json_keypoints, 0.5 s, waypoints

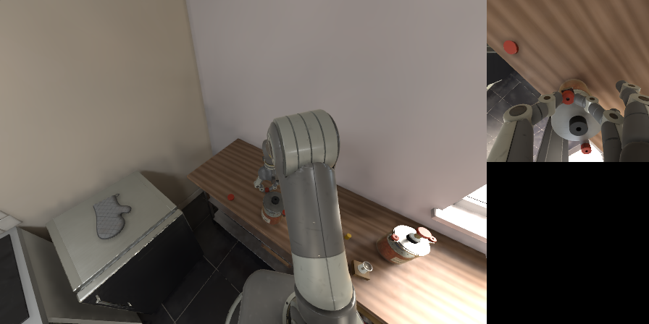R 563 139 177, 0 0 -100, 32 -95 0, 18, tips 0 -22 175, 30 95 176, 0 20 177, -30 95 176. Base. Camera 22 171 883, 71 13 -69, 18 -98 0
{"arm": {"points": [562.7, 138.7, 296.8, 556.9, 156.5, 176.7, 569.2, 120.7, 176.8], "thumb": [0.0, -21.6, 174.8], "index": [30.3, 94.8, 176.1], "middle": [0.0, 19.5, 177.0], "ring": [-30.3, 95.0, 176.5]}, "base": [0.0, 0.0, 0.000]}

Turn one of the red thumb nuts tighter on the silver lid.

{"arm": {"points": [561.8, 139.5, 297.5, 558.1, 150.5, 177.5, 565.4, 128.9, 177.5], "thumb": [0.0, 5.5, 162.2], "index": [30.3, 94.7, 176.2], "middle": [0.0, -20.8, 155.0], "ring": [-30.3, 94.9, 176.5]}, "base": [-0.1, 0.0, 0.000]}
